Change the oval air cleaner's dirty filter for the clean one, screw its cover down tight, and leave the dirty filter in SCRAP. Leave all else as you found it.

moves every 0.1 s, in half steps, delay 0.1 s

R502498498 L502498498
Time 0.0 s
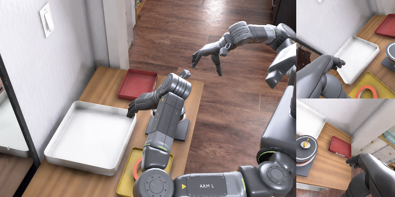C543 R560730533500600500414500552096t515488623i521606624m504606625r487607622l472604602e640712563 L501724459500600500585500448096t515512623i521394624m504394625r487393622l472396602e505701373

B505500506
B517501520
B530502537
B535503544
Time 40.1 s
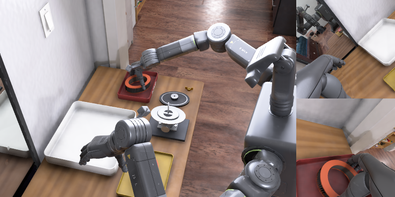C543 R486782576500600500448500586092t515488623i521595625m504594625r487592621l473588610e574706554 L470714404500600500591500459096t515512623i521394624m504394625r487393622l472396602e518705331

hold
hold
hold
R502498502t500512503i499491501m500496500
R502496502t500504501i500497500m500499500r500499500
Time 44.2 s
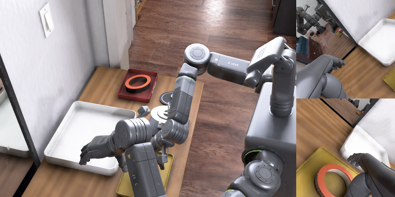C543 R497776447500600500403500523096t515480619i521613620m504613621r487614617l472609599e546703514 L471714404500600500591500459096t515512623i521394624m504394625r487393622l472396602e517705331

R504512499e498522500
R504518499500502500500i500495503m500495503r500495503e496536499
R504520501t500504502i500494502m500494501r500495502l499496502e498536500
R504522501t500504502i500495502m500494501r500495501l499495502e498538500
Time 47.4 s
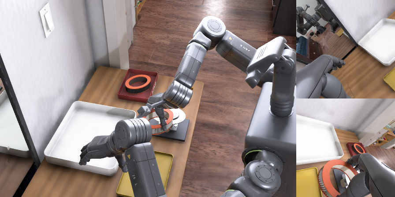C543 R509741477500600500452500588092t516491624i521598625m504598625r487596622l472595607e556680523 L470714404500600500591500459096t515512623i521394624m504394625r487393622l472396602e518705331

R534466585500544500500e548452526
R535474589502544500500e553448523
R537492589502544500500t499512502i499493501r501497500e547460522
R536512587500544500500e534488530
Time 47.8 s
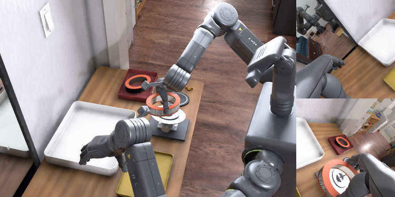C543 R515735493500600500480500598092t516492624i521598625m504598625r487596622l472595607e566669528 L470714404500600500591500459096t515512623i521394624m504394625r487393622l472396602e518705331

R530538576500544500500e516512532
R523560559500542500500
R515576538502538498500
R510582519500532500500
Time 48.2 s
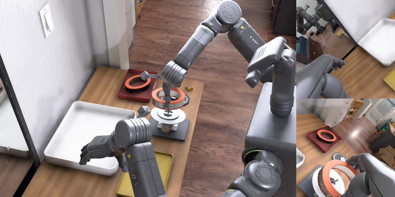C543 R520744507500600500508500600091t515492624i521598625m504598625r488595622l472595607e571670534 L470714404500600500591500459096t515512623i521394624m504394625r487393622l472396602e517706331

R505576507500522500500
R505560503
R504538501
R504518501500500500500
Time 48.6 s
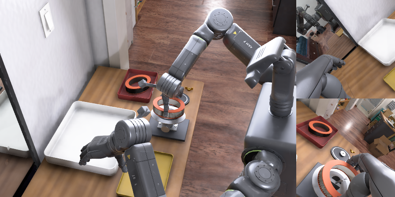C543 R520757508500600500521500598091t515492624i521598625m504598625r488595622l472595607e565678535 L470714404500600500591500459096t515512623i521394624m504394625r487393622l472396602e517706331

R502502500
hold
hold
hold
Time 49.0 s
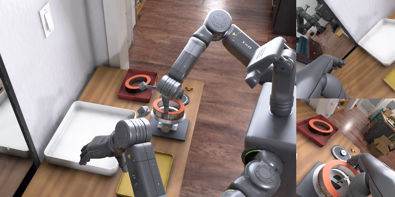C543 R521759508500600500521500598091t515492624i521598625m504598625r488595622l472595607e565679535 L470714404500600500591500459096t515512623i521394624m504394625r487393622l472396602e517706331

R500500502500502500500
R498502502
R498506502
R500506502
R502506502
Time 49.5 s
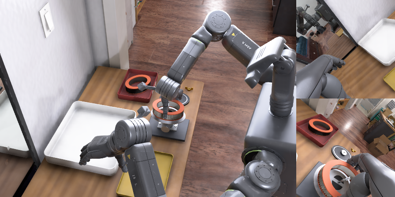C543 R520760508500600500522500598091t515492624i521598625m504598625r488595622l472595607e564679534 L470714404500600500591500459096t515512623i521394624m504394625r487393622l472396602e517706331

R504506499
R504506499
R502506500
R502504502
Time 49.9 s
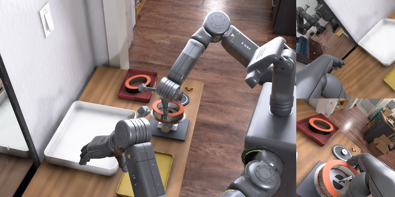C543 R520761508500600500522500598091t515492624i521598625m504598625r488595622l472595607e563680534 L470714404500600500591500459096t515512623i521394624m504394625r487393622l472396602e517706331

R502504502
hold
hold
hold
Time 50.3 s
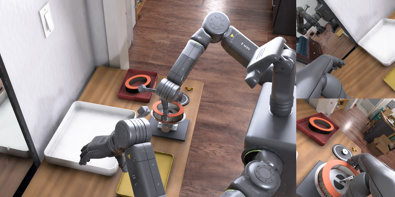C543 R520762508500600500522500598091t515492624i521598625m504598625r488595621l472595607e563681534 L470714404500600500591500459096t515512623i521394624m504394625r487393622l472396602e517706331

Rt500505501i500496501m500498500r500498500
R502496502t500499500i500500501m500499500r500500501
R502494502i500501500m500501500r500501500l500501500
R502492500t500499500i500502500m500502500r500502500l500502499
R502480500i500502500m500503500r500503500l500502499
R502466502t500499500i500503500m500503500r500503500l500503499
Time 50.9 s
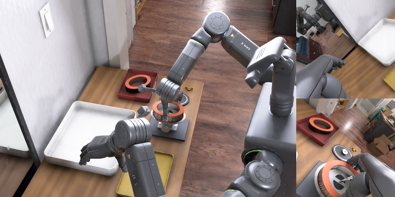C543 R520762508500600500522500598096t515489624i521600626m504599625r487597622l473595607e563681534 L470714404500600500591500459096t515512623i521394624m504394625r487393622l472396602e517706331

R503448506t500494497i500507497m500510499r500511499l499510495
R507440515500498500500t500495498r500512498l500510495e525466503
R511436537500496500500l500508495
R518442562500496500500r500503499
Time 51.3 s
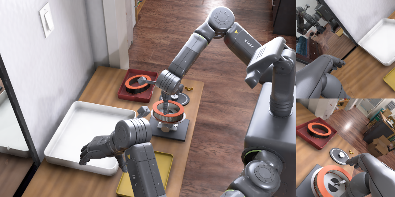C543 R520752510500600500521500598096t516485622i521604625m504609625r487608621l472604602e566676535 L470714404500600500591500459096t515512623i521394624m504394625r487393622l472396602e517706331

R523460589500494502500i500505498l499504497
R528480605500494500500
R529506611500494500500
R528526609502494500500e563518555
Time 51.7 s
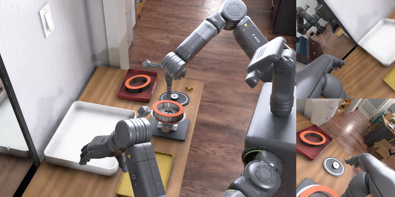C543 R524746527500600500518500598096t516485622i521605624m504609624r487610620l473605602e579673544 L471714404500600500591500459096t515512623i521394624m504394625r487393622l472396602e517706331

R525550601502494500500
R523566591502494500500
R520584576500494500500e529562546
R517594560500494502500l499504498e520572541
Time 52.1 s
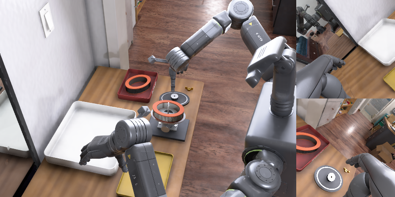C543 R528756546501600500514500599096t515485622i521605624m504609624r487610620l473605602e589679555 L470714404500600500591500459096t515512623i521394624m504394625r487393622l472396602e518705331

R512598541500494502500e508574533
R509590525l499502499e500572522
R504568511500496500500l500499500e494554513
R503548504
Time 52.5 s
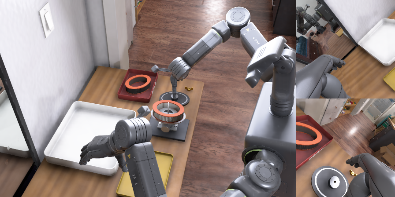C543 R530774553500600500510500599096t515484622i521605624m504609624r487610620l472608600e591692561 L470714404500600500591500459096t515512623i521394624m504394625r487393622l472396602e518706331

R500524500t500501500
R502508500
hold
hold
R502504500t500505502i500493501m500493501r500495502l500496503
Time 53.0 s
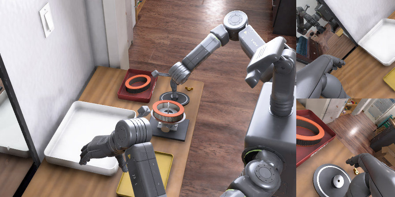C543 R530779553500600500509500600096t515485622i521605624m504609624r487610620l472607600e590697562 L471714404500600500591500459096t515512623i521394624m504394625r487393622l472396602e518706331

R502512502t500510503i500488501m500487501r500489502l500492505
R502518502t500510502i500489500r500489501l500492505
R500520502t499507501i500494499m500489500r500489500e496522503
R500522500t499505500i500493499m500488500r500489500l500497502e499526504
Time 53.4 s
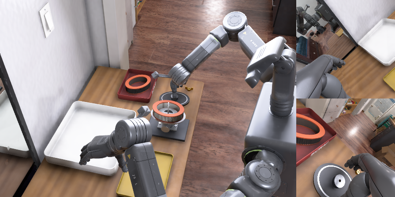C543 R530781554500600500509500600085t516495624i521592626m504597625r487599622l472599605e590698562 L470714404500600500591500459096t515512623i521394624m504394625r487393622l472396602e517706331

R502522500t500509500i500489500m500488500r500488500e499530504
R502518500t500513500i500489500m500488500r500488500l501495502
R502514502t500512500i501488500m500488500r500488500l501491503
Rt500512500i501488500m500488500r500488500l500491503
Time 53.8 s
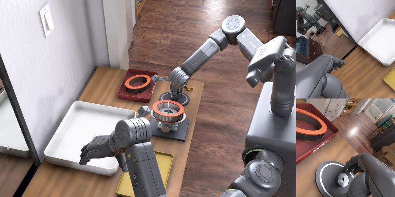C543 R530786553500600500509500600060t515507624i521580626m504582625r488583622l472595607e590703563 L471714404500600500591500459096t515512623i521394624m504394625r487393622l472396602e518705331

R502502500t500511500i500488500m500488500r500488500l500491501
Rt500510500i500488500m500488500r500488500l500489500
Rt500510500i500494500m500495500r500489500l500488500
Rt500510500i500500499m500495500r500495500l500488500
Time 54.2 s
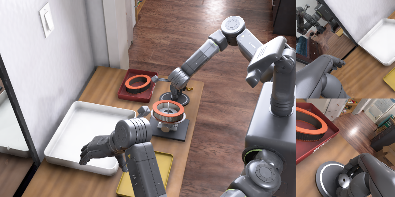C543 R530786553500600500509500600032t515519624i521566626m504566625r488568622l473580609e589703563 L471714404500600500591500459096t515512623i521394624m504394625r487393622l472396602e518705331

Rt500503500i500496499m500499500r500494500l500486500
Rt501509497i499490497m500497498l500487500
Rt502515495i499486496m500495497l500492500
Rt502513497i499490498m500497499
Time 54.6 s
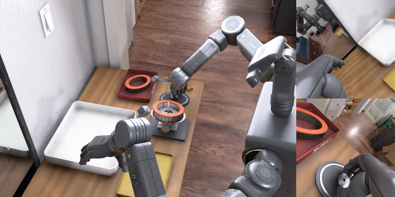C543 R530786553500600500509500600029t515521624i521565625m504565625r488561622l472564609e589703563 L470714404500600500591500459096t515512623i521394624m504394625r487393622l472396602e518705331

Rt502515497i500488497m500495499r500497500l500497500
hold
R502488500t501517497i499487497m500494499l500497500
R502472500t501518496r500499500
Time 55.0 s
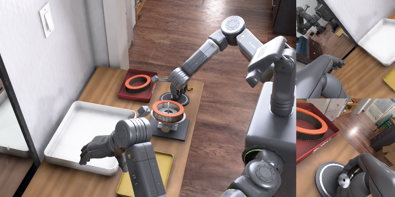C543 R530786553500600500509500600028t515521624i522564626m504564625r488558622l472560609e589703563 L470714404500600500591500459096t515512623i521394624m504394625r487393622l472396602e518705331

R502448498500502502500
R501426494500504502500t502519496i499486496m501495498
R499404484500506502500t502520495i499486495
R496392470500508500500t503522494i499485494m501494497
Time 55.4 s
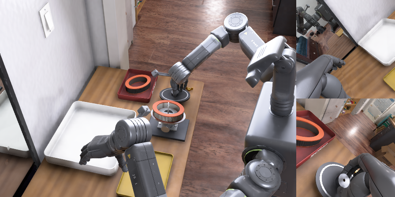C543 R530776553499600500511500599027t514522624i521564626m504564626r488557622l472559609e591700563 L471714404500600500591500459096t515512623i521394624m504394625r487393622l472396602e518705331

R492390457500508500500t503523494
R487396441500508498500i500485495
R487406429500508498500e462438460
R483416418500508500500e454412439
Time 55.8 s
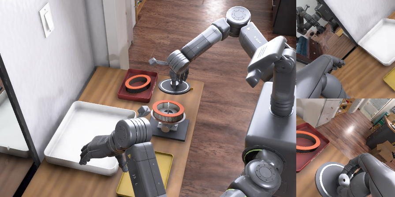C543 R528756544500600500516500599027t515522624i521564626m504564625r488557622l472559609e590691560 L471714404500600500591500459096t515512623i521394624m504394625r487393622l472396602e518705331

R483426410500508500500e452410430
R479436400500508500500e447420420
R481456396500508500500e445442421
R479472398500508500500e443458421
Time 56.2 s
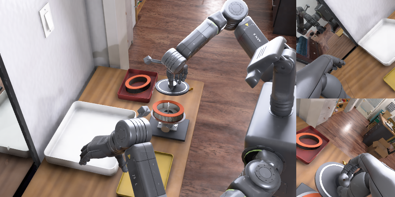C543 R524743526500600501521500598027t515522624i522564626m504564625r488557622l472559609e581675548 L470714404500600500591500459096t515512623i521394624m504394625r487393622l472396602e518705331

R483492410498506500500e449468424
R488510433498506500500e460478438
R495526460
R499532484
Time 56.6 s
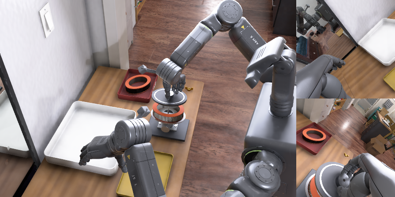C543 R521743510500600500526500597027t515522624i522564626m504564625r488557622l472559609e572668533 L470714404500600500591500459096t515512623i521394624m504394625r487393622l472396602e517706331

R501526496
R502514502
hold
hold
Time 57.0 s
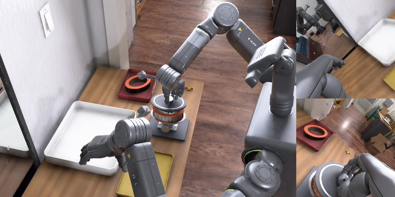C543 R521748509500600500526500597027t515522624i522564626m504564625r488557622l472559609e569670532 L470714405500600500591500459096t515512623i521394624m504394625r487393622l472396602e517705331

hold
hold
R502498502500506500500
R502500502500510500500
R502504502
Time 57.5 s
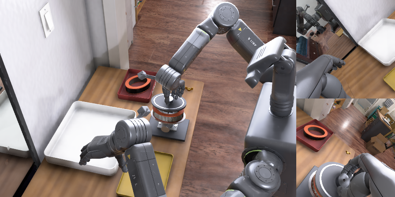C543 R521748509500600500527500596027t515522624i522564626m504564625r488557622l472559609e568670532 L470714404500600500591500459096t515512623i521394624m504394625r487393622l472396602e517705331

R502506502
R502508502
R504508501
R504510499
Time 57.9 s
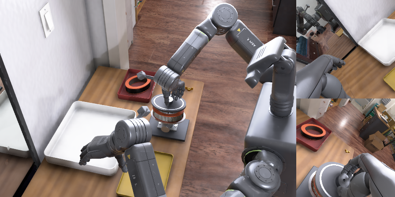C543 R521749509500600500530500595027t515522624i522564626m504564625r488557622l472559609e568671532 L470714404500600500591500459096t515512623i521394624m504394625r487393622l472396602e517705331

R502510500
R502510502
R502508502
R502510502
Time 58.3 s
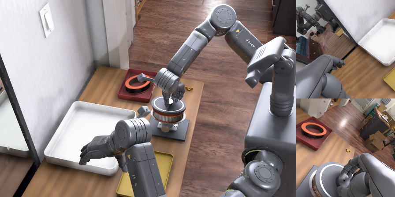C543 R521752509500600500530500595027t515522624i522564626m504564625r488557622l472559609e567672532 L470714404500600500591500459096t515512623i521394624m504394625r487393622l472396602e517705331

R502510500
R502510500
R502510500
R502508502
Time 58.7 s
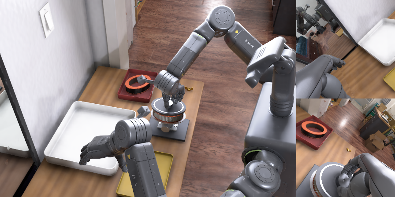C543 R521754509500600500530500595027t515522624i522564626m504564625r488557622l472559609e566673532 L470714404500600500591500459096t515512623i521394624m504394625r487393622l472396602e517705331

R504506501t504522494i498484495
R504504501
R502506502
hold
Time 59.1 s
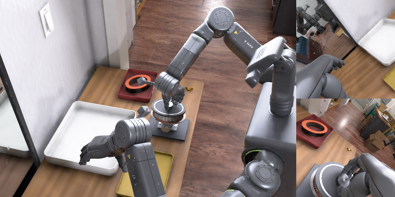C543 R521756509500600500530500595027t516522624i521565626m504564625r488557622l472559609e565674532 L470714404500600500591500459096t515512623i521394624m504394625r487393622l472396602e517705331

hold
hold
Rt501517496i499487496m500496499
R502496500t500506499i500496499m500498500
Rt500499500i500501500m500501500r500501500l500501500
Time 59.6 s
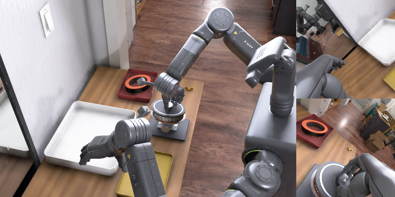C543 R521756509500600500530500595028t516522624i521565626m504564625r488557622l472559609e565675532 L470714404500600500591500459096t515512623i521394624m504394625r487393622l472396602e517705331

R502492502t500499500i500501500m500501500r500502500l500502500
R502478502t500499500i500502500m500502500r500503500l500503500
R504464501t500498500i500502500m500503500r500503500l500503500
R504452499t500495500i500507500m500507500r500507500l500507500
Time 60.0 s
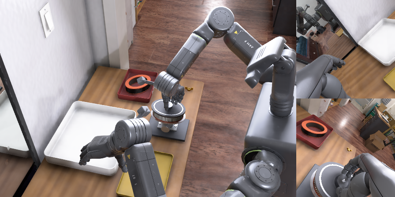C543 R521754509500600500530500595032t516520624i521567626m504566626r488560622l472561609e565674532 L470714404500600500591500459096t515512623i521394624m504394625r487393622l472396602e517705331

R504452499t500491500i500512500m500512500r500513500l501513501
R502466502t500488500i500515499m500516500r500517500l498522500
Rt499486500i500516499m500517500r500520500l499520500
Rt499492500r500515500l501513499
